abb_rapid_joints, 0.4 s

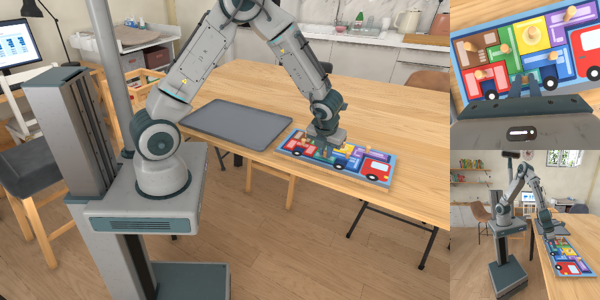R joints -28 34 -22 112 60 30 -88, 578 160 38, 25 30 -92, 76 -65 -1, 15. Torso joints 585. Base. Camera 272 -596 555, -4 83 -56, 100 3 -2
MoveAbsJ [-28.4,34.3,-21.5,111.7,59.6,30.3,-88.2], vmax, fine, tool0;
g_MoveTo 15.3;
Set_torso [584.6];
Set_base [0.0,0.0,0.0];

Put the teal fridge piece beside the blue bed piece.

MoveAbsJ [-28.4,34.4,-21.4,111.7,59.8,30.2,-88.3], vmax, fine, tool0;
g_MoveTo 33.3;
Set_base [0.0,0.1,0.0];
